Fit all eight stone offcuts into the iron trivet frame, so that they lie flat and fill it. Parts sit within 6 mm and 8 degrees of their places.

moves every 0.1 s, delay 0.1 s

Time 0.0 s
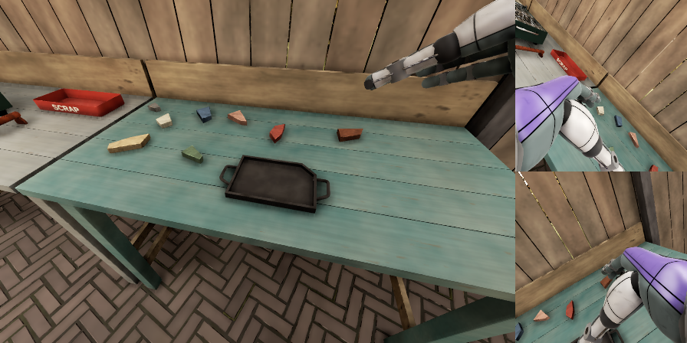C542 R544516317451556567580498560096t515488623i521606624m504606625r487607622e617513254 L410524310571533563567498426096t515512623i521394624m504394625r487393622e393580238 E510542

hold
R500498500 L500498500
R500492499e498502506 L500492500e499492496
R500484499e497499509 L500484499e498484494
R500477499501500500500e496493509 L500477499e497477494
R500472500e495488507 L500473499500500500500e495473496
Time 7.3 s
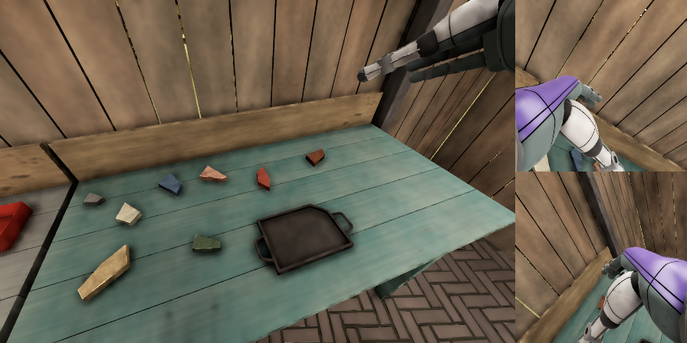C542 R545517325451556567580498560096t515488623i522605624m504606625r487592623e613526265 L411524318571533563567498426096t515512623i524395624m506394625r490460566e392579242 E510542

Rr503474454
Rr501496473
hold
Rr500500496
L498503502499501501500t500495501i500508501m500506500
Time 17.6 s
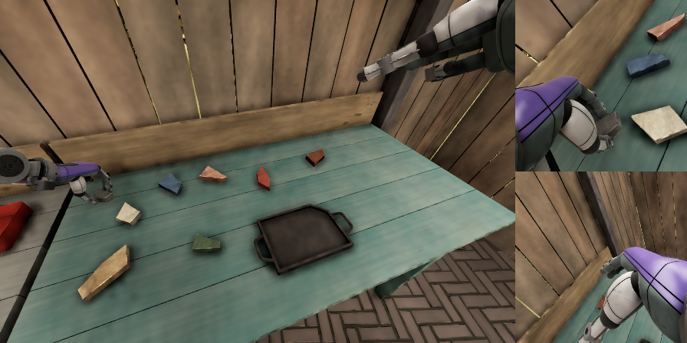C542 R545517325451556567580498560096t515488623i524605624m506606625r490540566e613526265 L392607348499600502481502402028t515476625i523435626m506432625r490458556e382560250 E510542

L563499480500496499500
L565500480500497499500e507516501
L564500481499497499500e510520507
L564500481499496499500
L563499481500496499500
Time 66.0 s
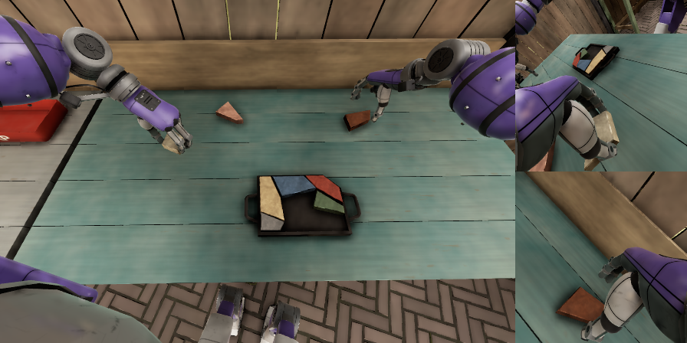C560 R581604371499600501467498594081t515499624i523594625m507594625r490541566e600547275 L451602332501600500405501532050t515487625i524423625m507422626r490458556e388529287 E515560

Re501497501 L557500472499492499500e507499511
L558500472500492499500e513499517
L558500472500492499500e517496522
L558500471500492499500
L557500472500492499500
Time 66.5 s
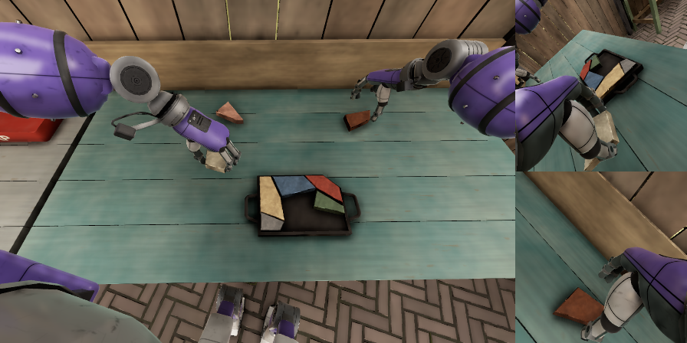C560 R581604371499600502467498594081t516499624i523594625m507594625r490541566e600546276 L480602318501600500402501518050t515487625i524423625m507422626r490458556e393527294 E515560

L557499473500493499500
L558500472500492500500
L558500472500492500500
L558500472500492499500
L558500472500492499500
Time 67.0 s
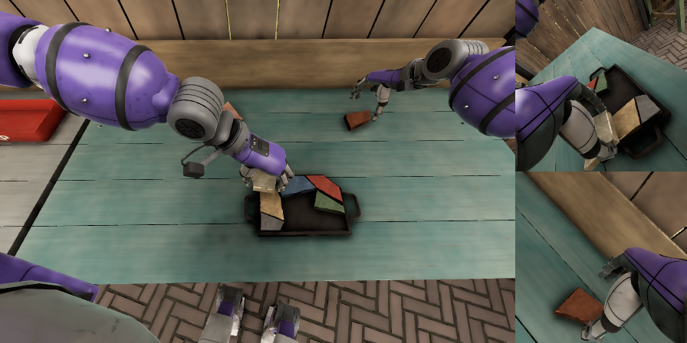C560 R581604371499600502467498594081t516499624i523594625m507594625r490541566e600546276 L509601303501600500400501505050t515487625i524423625m507422626r490458556e412527311 E515560

L557501473500492499500
L557502473500491499500e564526517
L552504476500492499500
L545506479501493500500
L531509485501495500500
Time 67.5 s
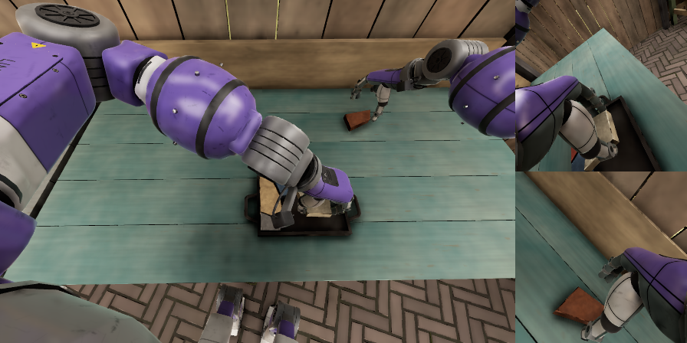C560 R581604371499600502467498594081t516499624i523594625m507594625r490541566e600546276 L537603290502600499400502491050t516487625i524423625m507422626r490458556e443539321 E515560

L520510491
L509507496500499499500
L503503499
hold
hold
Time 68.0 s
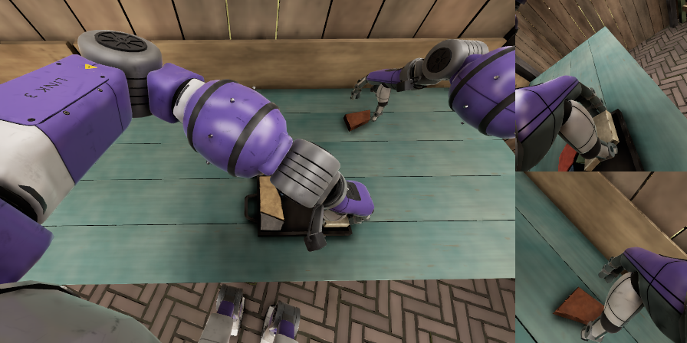C560 R581604371499600502467498594081t516499624i523594625m507594625r490541566e600546276 L544606286502600500401502488050t516487625i524423625m507422626r490458556e454546321 E515560

L500502500501500500500
L500505499502500501500
L500508498502500501500
L500509499
L500510500
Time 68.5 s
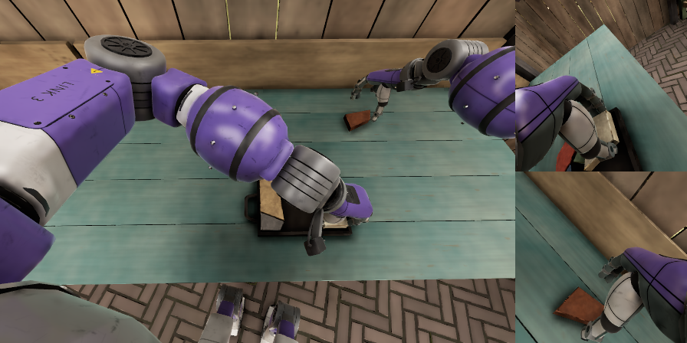C560 R581604371499600502467498594081t516499624i523594625m507594625r490541566e600546276 L544608286501600502401502488050t516487625i524423625m507422626r490458556e455548321 E515560

L501510500
L504507499
L508504498
L509501498
L506501499e507499500
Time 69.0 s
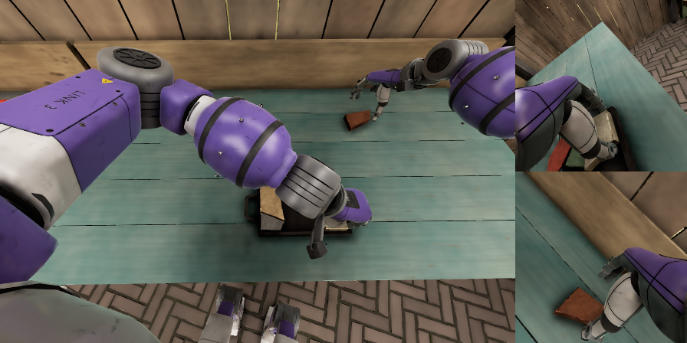C560 R581604371499600502467498594081t516499624i523594625m507594625r490541566e600546276 L547612286501600502401502488050t516487625i524423625m507422626r490458556e457551319 E515560

Le504498500
L501500500
hold
hold
L500500500t500493499i500503500m500503499
L500501500t500499500i500499500m500499500
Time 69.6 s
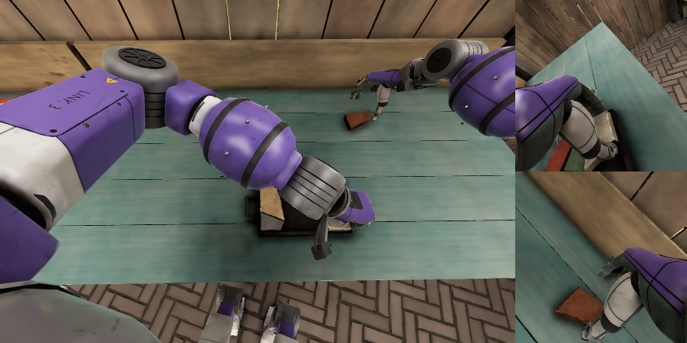C560 R581604371499600502467498594081t516499624i523594625m507594625r490541566e600546276 L548613285501600502401502488050t516487625i524423625m507422626r490458556e458551319 E515560

Lt500501500
Lt500501500i500498500m500498500
Lt500502500i500498500m500498500
L500499500t500503500i500497500m500497500
L500496500t500506500i500492500m500493500r500501504
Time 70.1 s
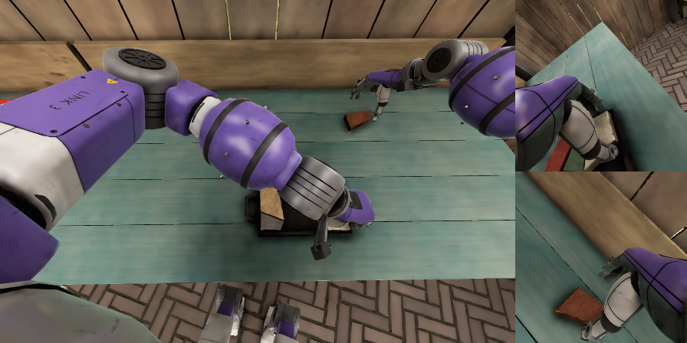C560 R581604371499600502467498594081t516499624i523594625m507594625r490541566e600546276 L548613285501600502401502488056t516490625i524420625m507419626r490458556e458551319 E515560

L500492500t500503500m500495500r500501505
L500487500t499501500r500501506
L499483501500499500500r500501506
L495483507500498500500r500501505
L489485515500497500500
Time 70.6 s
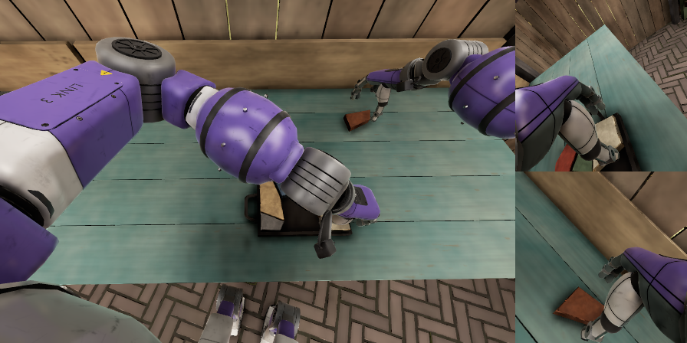C560 R581604371499600502467498594081t516499624i523594625m507594625r490541566e600546276 L547607286501600502401502487065t515493625i524413625m507414626r490459564e458548320 E515560

L477488531500494500500e468482504
L467490544500491500500r500500501
L461494553499489500500
L460496554499489500500
L460498554500489500500e452486490
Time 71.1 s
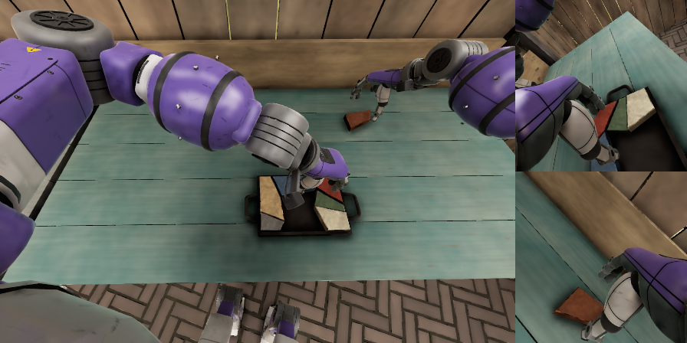C560 R581604371499600502467498594081t516499624i523594625m507594625r490541566e600546276 L533602305501600502404502474065t515493625i524413625m507414626r490460566e441541321 E515560

L459499555500488500500e457486488
L460500555500488500500e462487487
L460500554500489500500
L459501555500489500500
L460501554499489500500
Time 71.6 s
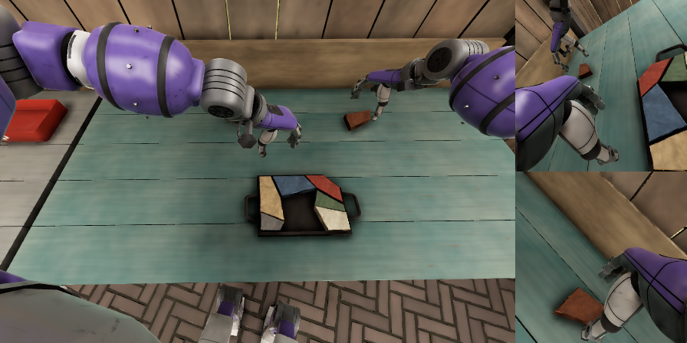C560 R581604371499600502467498594081t516499624i523594625m507594625r490541566e600546276 L512601333502600502411502455065t515493625i524413625m507414626r490460566e419534314 E515560

L460500554500488500500
L461500553500488500500e488493493
L459501554500488501500
L461501553500489500500
L464502549500490500500
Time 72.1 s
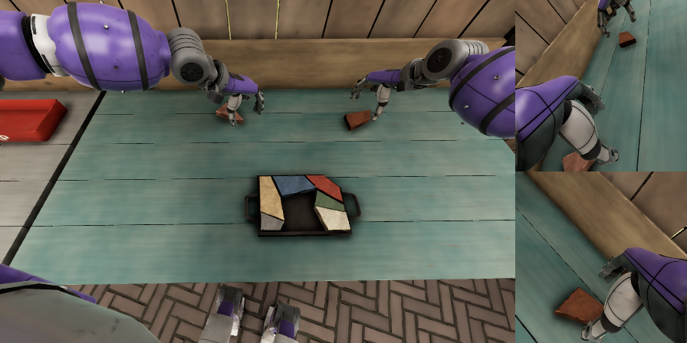C560 R581604371499600502467498594081t516499624i523594625m507594625r490541566e600546276 L491602360501600501422501437065t515493625i524413625m507414626r490460566e410531310 E515560

L468503542500491500500
L478505530500494500500
L486505519501496500500
L494504508
L498502503
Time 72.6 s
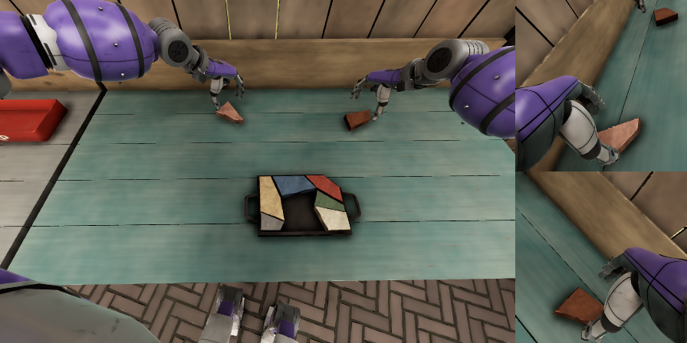C560 R581604371499600502467498594081t516499624i523594625m507594625r490541566e600546276 L479604377502600501430502429065t515493625i524413625m507414626r490460566e411533310 E515560

hold
hold
L500511499t500498500i500503500m500503500
L499521499t500496500i500505500m500505500e505506503
L499526500m500505500
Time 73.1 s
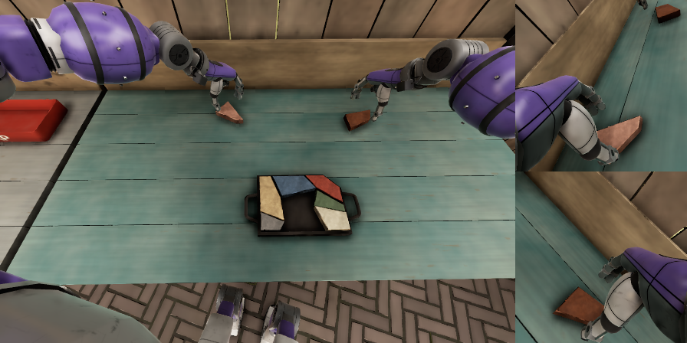C560 R581604371499600502467498594081t516499624i523594625m507594625r490541566e600546276 L479608377501600501430502429061t515492625i524416625m507416626r490460566e412534310 E515560

L500521501t500496500i500505500m500506500
L501515499t500496500i500505500m500506500
L500509500t500496500i500505500m500506500
Lt500496500i500505500m500506500
Lt500496500i500505500m500506500
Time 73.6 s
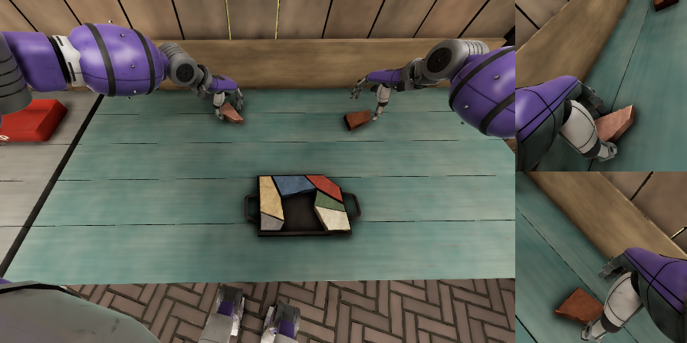C560 R581604371499600502467498594081t516499624i523594625m507594625r490541566e600546276 L479615377502600501430502429046t515486625i524423626m507425626r490460566e413537311 E515560

L500500500t500496500i500506500m500506500
Lt500496500i500505500m500501499
Lt500500499i500506500
Li500506500
Lt500501500i500503500
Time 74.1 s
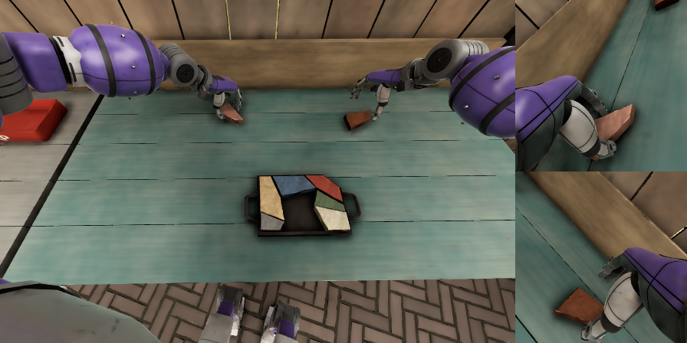C560 R581604371499600502467498594081t516499624i523594625m507594625r490541566e600546276 L479615377502600502430502429040t515484624i524431626m507427625r490460566e413537311 E515560

Lt500493500m500503500r500500499
Lt501487499i499502499m499504499r500500497
Lt501485498i499504499m499505499
L500498500m500506498r500500497
L500494500i499507498m500507498r500500497
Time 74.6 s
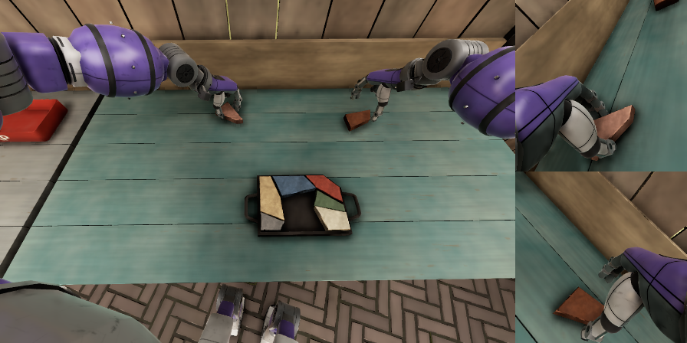C560 R581604371499600502467498594081t516499624i523594625m507594625r490541566e600546276 L478615377501600501430502429037t515482624i524431626m506428625r490460563e413537311 E515560

L500487500
L501481499500501500500r500500497
L504478494500505500500
L509479485500510500500t500487498r500499497
L517481471500520500500
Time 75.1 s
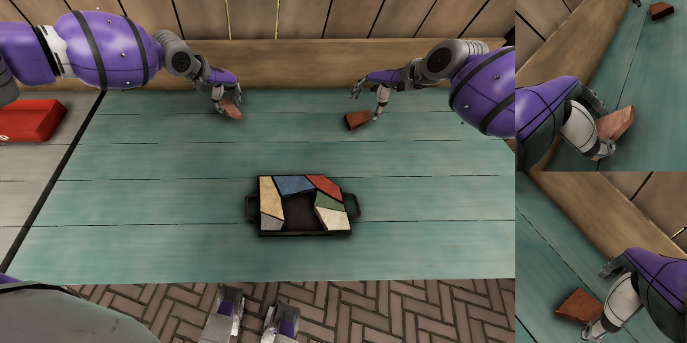C560 R581604371499600502467498594081t516499624i523594625m507594625r490541566e600546276 L480608375502600502427502432037t515482624i524432625m506428625r490460559e411535310 E515560

L524485457499529500500e494494496
L528489449499534500500r500499498
L529493448500535500500
L530498446500537500500
L530499447499537500500
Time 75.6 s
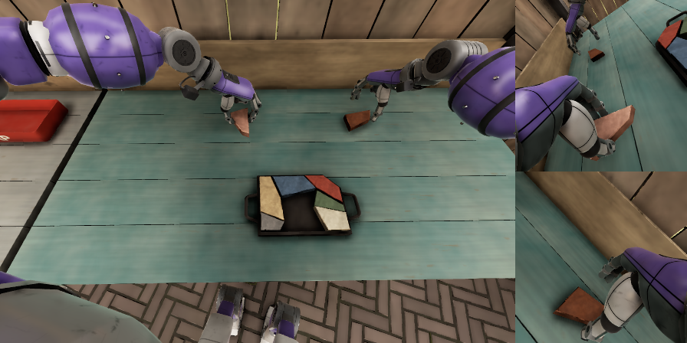C560 R581604371499600502467498594081t515499624i523594625m507594625r490541566e600546276 L494602350502600501401502484037t515482624i524432625m506428625r490458556e410534309 E515560

L531500446499537500500e516505510
L530500447499536500500e522504513
L530500447500536500500e526505514
L531500445499537500500e531507515
L530500447499536500500e536507515
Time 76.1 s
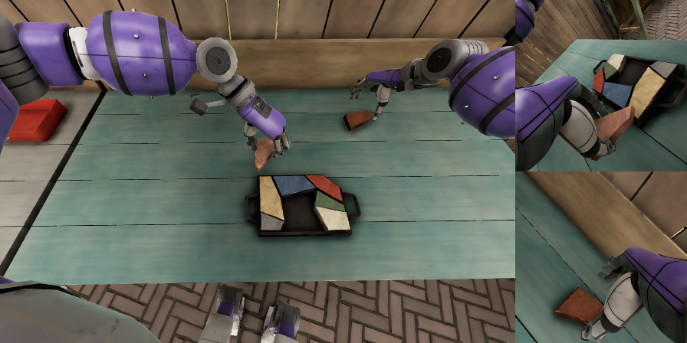C560 R581604371499600502467498594081t516499624i523594625m507594625r490541566e600546276 L509602323502600499412502548037t515482624i524432625m506428625r490458556e421537315 E515560

L530500447499536500500e542506515
L530500447500536500500e548506514
L529502448500535500500e551507511
L527503453500532500500e551508507
L524506458500528500500e549509503
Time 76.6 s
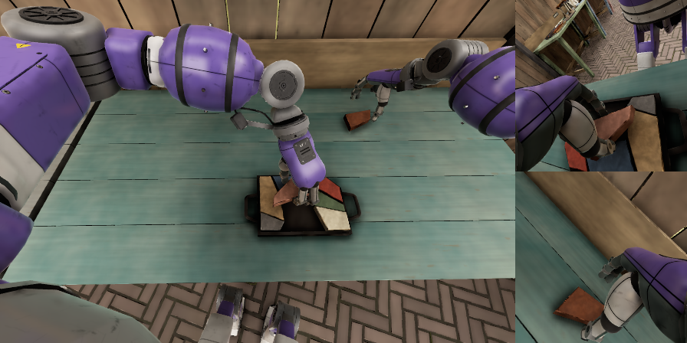C560 R581604371499600502467498594081t516499624i523594625m507594625r490541566e600546276 L523602298501600499452502588037t515482624i524432625m506428625r490458556e440540321 E515560

L517509470500520500500e537508501
L510509482499512500500
L504506492499506500500
hold
hold
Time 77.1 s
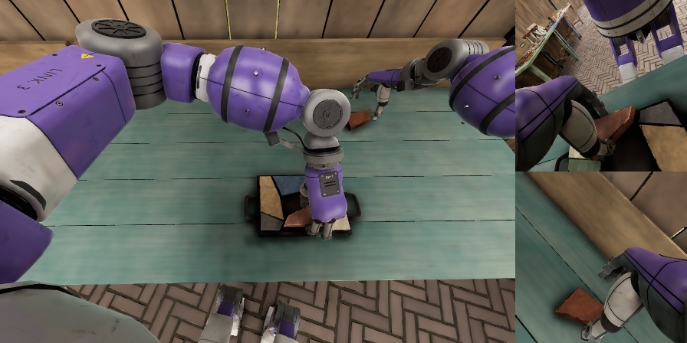C560 R581604371499600502467498594081t516499624i523594625m507594625r490541566e600546276 L530606287500600498478502597037t515482624i524432625m506428625r490458556e456543322 E515560

L500500500
L500501500
L499503499
L498505499501500500500
L499507499
L500509499
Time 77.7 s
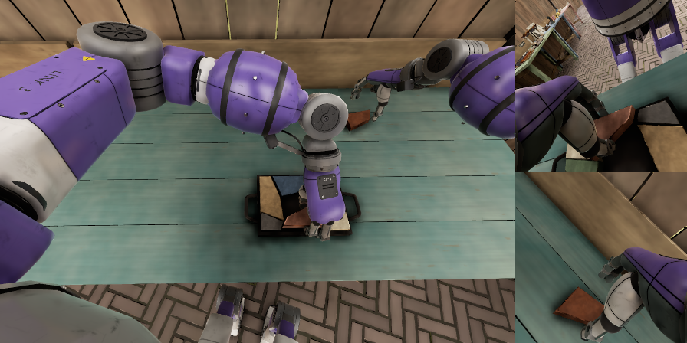C560 R581604371499600502467498594081t516499624i523594625m507594625r490541566e600546276 L529607287500600498478502597037t515482624i524432625m506428625r490458556e456544321 E515560

L500510500
L500509500
L500507499
L500504498
L499502499
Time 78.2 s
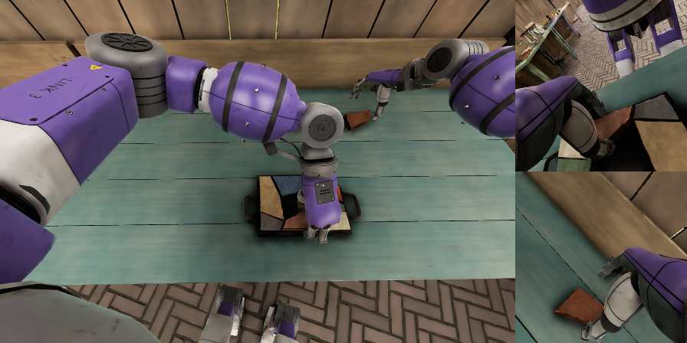C560 R581604371499600502467498594081t516499624i523594625m507594625r490541566e600546276 L529612286500600498477502597037t515482624i524432625m506428625r490458556e457547321 E515560

L499501499
hold
L500500500
Li500505499m500507498r500499500
hold
R500502500t499504500i500497500m500497500 L500500500t500490498i500504499m500506498
R500511500t499506500i500495500m500495500 Lt500497500i499501500m500502500
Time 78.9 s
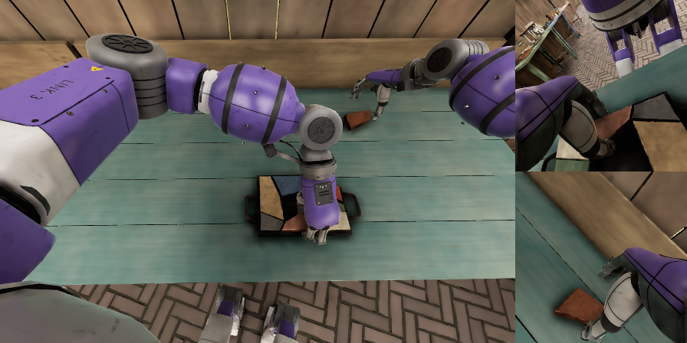C560 R581604371499600502467498594080t515499624i523594625m507594625r490541566e600546276 L529612286500600499477502597037t515482624i524432625m507428625r490457556e457547321 E515560

R500521500t500506500i500495500 L500501500t500501500i499500500m500499500r500501500
R500523500t500506500i500495500m500495500 Lt500501500i500499500
R499520500t500506500i500495500m500495500 Lt500501500i500498500m500497500
R500514500500501500500t500505500i500495500m500495500 Lt500502500i500497500m500497500
R500510500t500505500i500495500m500495500 L500500500t500505500i500491500m500493500r500501502
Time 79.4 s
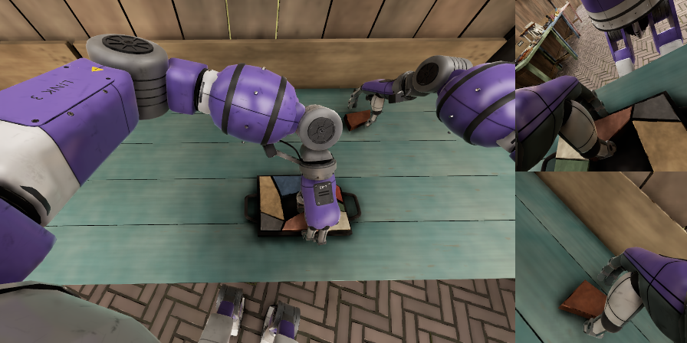C560 R581612371499600502467498594065t515507624i523587625m507587625r490541566e598550276 L529613286500600498477502597041t515485624i524431625m507427625r490458556e457547321 E515560

R500505500t500505500i500495500m500495500 L500497500t500509500i500482500m499487500r500501505
Rt500504500i500495500m500495500 L500492500t500511500i500482500m499481500r500502506
Rt500504500i500495500m500495500 L500486500t500507500i500489500m500489500r500501506
Rt500504500i500495500m500495500 L499483501500501501500m500497500r500500505e501489502
Rt500504500i500495500m500495500 L496481505499505502500e503486503
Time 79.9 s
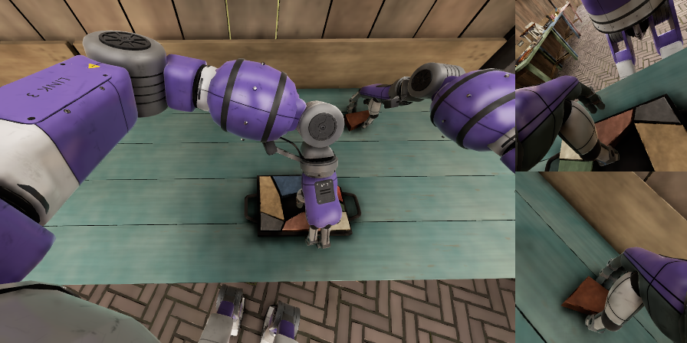C560 R581615371499600502467498595050t515514624i523579625m507579625r490541566e597551276 L529610286500600499477501597071t515496625i524411626m506408625r490460562e456546321 E515560

Rt500504500i500495500m500495500 L491481511499511505500m500502500r500500502
Rt500499500i501500500m500495500 L481482522500522509500
Rt500501500i500499500m500499500 L471482532501532513500
Rt501506499i500498499m500498499r500500499 L466484536502537516500e523480500
Rt501512499i499495500m500497499r500500497 L464486537504539517500e522478499
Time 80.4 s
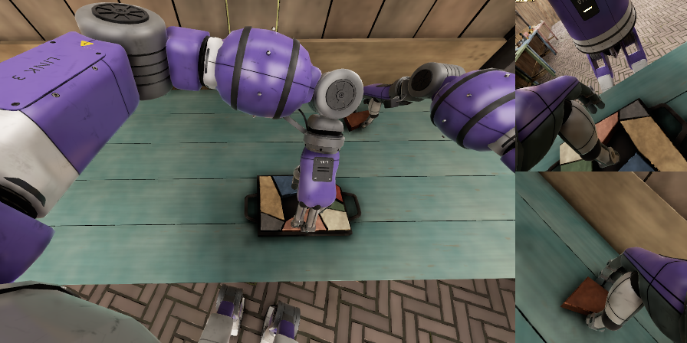C560 R581615371499600502467498595045t515515624i524576625m507574626r490541566e597551276 L521600295489599500506501600071t515496625i524411626m506410625r490460566e461538322 E515560

Rt501513498i499495499m500496498 L463487538507540516500e518477499
Rr500500497 L463489537509539515500e514471499
Ri500493499m499494499r500500497 L462490538511540514500e508463499
L461490538512540513500e502459498
R500497500r500500497 L459490538514540511500e489465499
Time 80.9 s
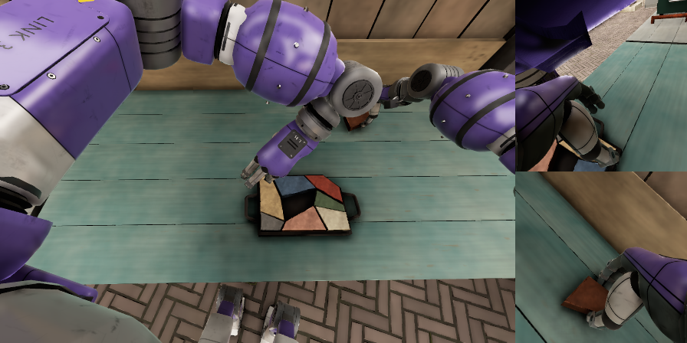C560 R581615371499600502467498595042t515518624i523575625m507574625r490541562e596551277 L502594314472592526568500573071t515496625i524411626m506411625r490460566e468525322 E515560

R500494500 L458489537515540508500e479470499
R500488501t500512498m500494498r500501497 L457490538516540506500e468472499
R499481499 L457490538517540504500
R495478494 L457491538517540501500e444480495
R490478487r500501498 L457491537516539499500e433482490
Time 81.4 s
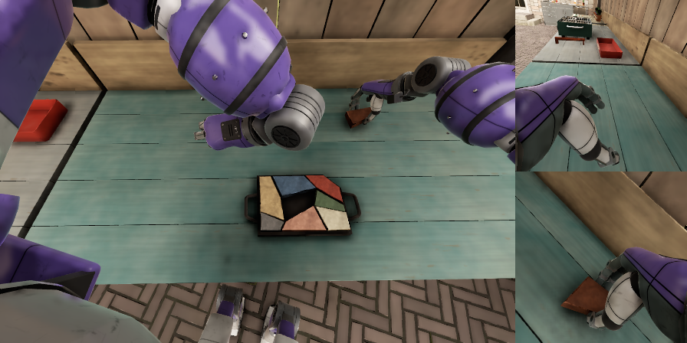C560 R581610371499600502467498595042t515517624i524575625m506573625r490542557e599548275 L479587338497575566600500504071t515496625i524411626m506411625r490460566e449507320 E515560

R481482476 L463493531513534497500e423498484
R475486467 L470495526511529496500e406520475
R470490460e522491476 L476496520509522496500e410531468
R465493455e518493477 L481496514507515498500e433527468
R463494452e515495478 L489496508505510499500e461515477
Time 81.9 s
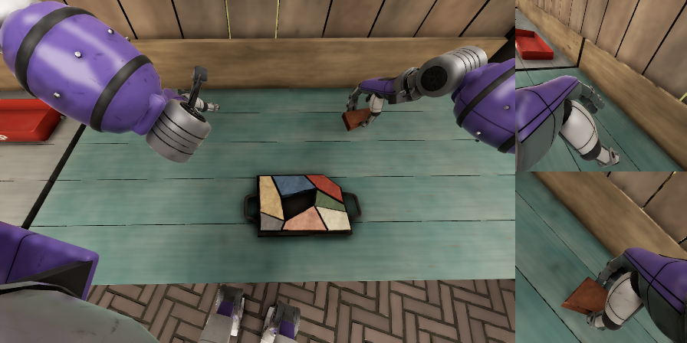C560 R570602356500600502468498595042t515517624i524575625m506573625r490542556e610543264 L465583352536560571589499455071t515496625i524411626m506411625r490460566e410513308 E515560

R462501450 L496500503e483509490
R462499452 Le495503498
R463499452
R463500452
R463499452
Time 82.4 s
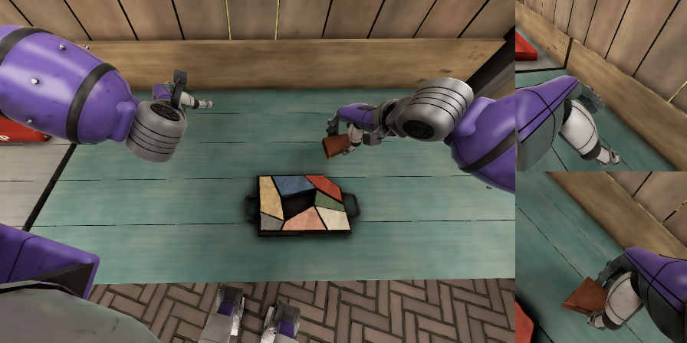C560 R552602333500600502468498595042t515517624i524575625m506573625r490542556e614545257 L463583354541558571586500450071t515496625i524411626m506411625r490460566e406516305 E515560

R462500451
R462501452e495513503
R464503455e492514507
R468505460e489516509
R476508469
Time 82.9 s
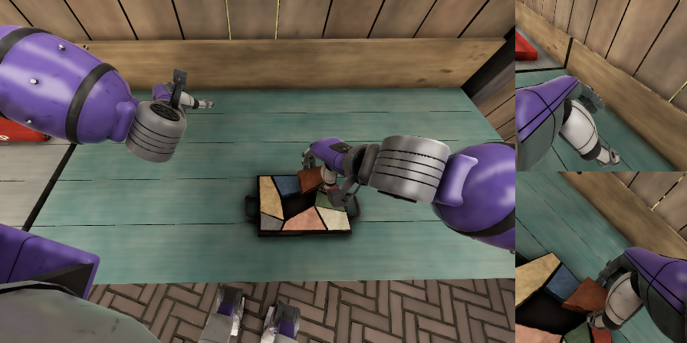C560 R532602307499600502468498595042t515517624i524575625m506573625r490542556e612554257 L463583353541558571586500450071t515496625i524411626m506411625r490460566e406516305 E515560

R484510478
R492508489
hold
hold
hold
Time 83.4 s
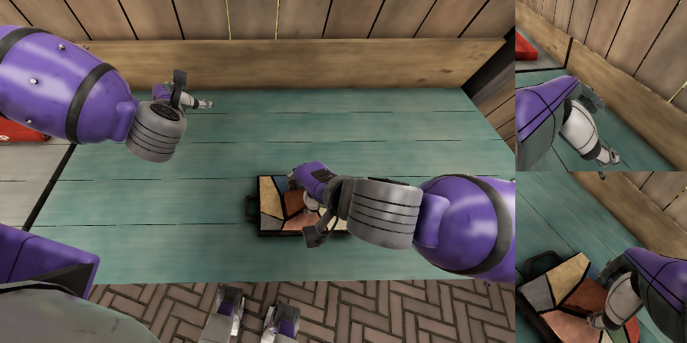C560 R526606299499600502467498595042t515517624i524575625m506573625r490542556e609558258 L463583353541558571586500450071t515496625i524411626m506411625r490460566e406516305 E515560

R500502501
R500505501
R500506501
R500506500
R500505500
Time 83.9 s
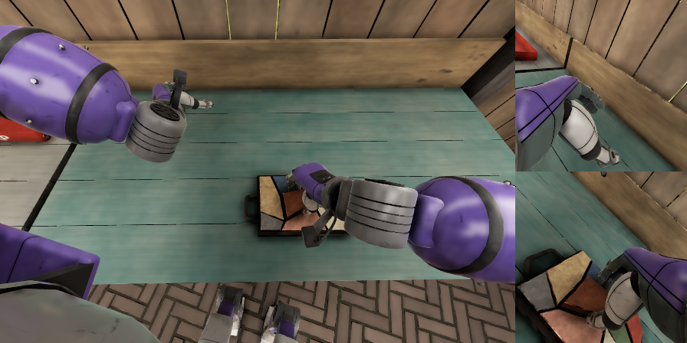C560 R526608299499600502467498595042t515517624i524575625m506573625r490542556e609559257 L463583353541558571586500450071t515496625i524411626m506411625r490460566e406516305 E515560

R501504500500501500500
R501503501
hold
R500501500
hold
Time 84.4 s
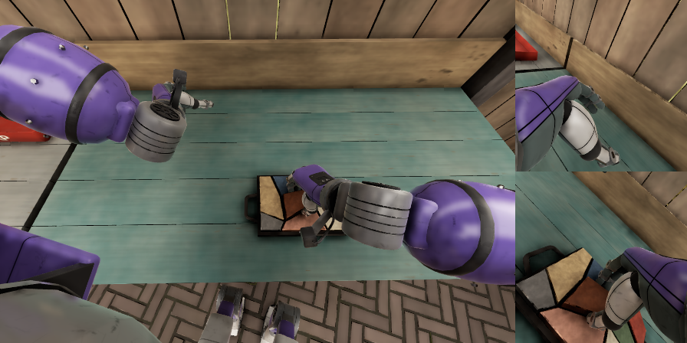C560 R526610299499600502468498595042t515517624i524575625m506573625r490542556e609560257 L463583353541558571586500450071t515496625i524411626m506411625r490460566e406516305 E515560

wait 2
R500501500t501506499i499497499m500497499
Rt501500500i500499500m500499500
Rt500499500i500501500m500501500
Rt500498500i500502500m500502500
Rt500498500i500502500m500502500
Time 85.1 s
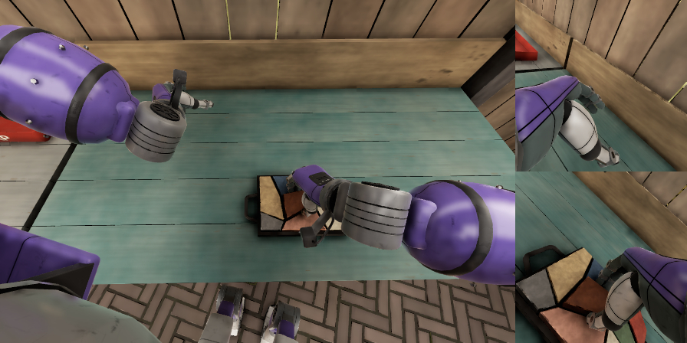C560 R526610299499600502468498595044t515516624i524576625m506574626r490542556e609560257 L463583353541558571586500450071t515496625i524411626m506411625r490460566e406516305 E515560

Rt500496500i500503500m500503500
R500497500t500490500i500508500m500510500r500499504
R500492500t500484500i500512500m500513500r500499505
R500486500t500490500r500499506
R501483501500500501500t500497500r500499506
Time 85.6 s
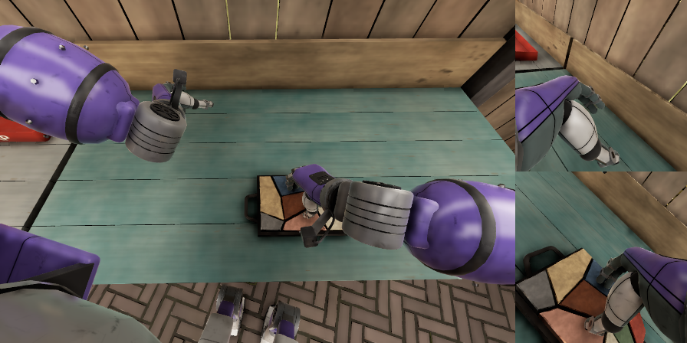C560 R526608299499600501468498595068t515504624i524587626m506586626r490541560e609559257 L463583353541558571586500450071t515496625i524411626m506411625r490460566e406516305 E515560

R504482505499504503500r500499505
R509482510498510506500t500502500e507487499
R518477519497519511500
R527471529498527517500
R532469534499532520500
